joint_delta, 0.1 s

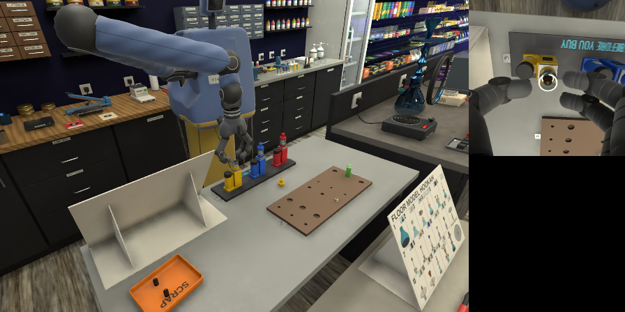R joints 116 39 -115 131 -71 10 77, 573 -166 143, -1 0 -100, -22 98 0, 35, tips 0 -30 158, 15 28 160, -15 28 160. Torso joints 689. Base. Camera 1379 -538 640, -80 37 -48, 44 89 -5

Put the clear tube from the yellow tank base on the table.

R484498495499504482500496t500502500i500499500m500499500 B500500500
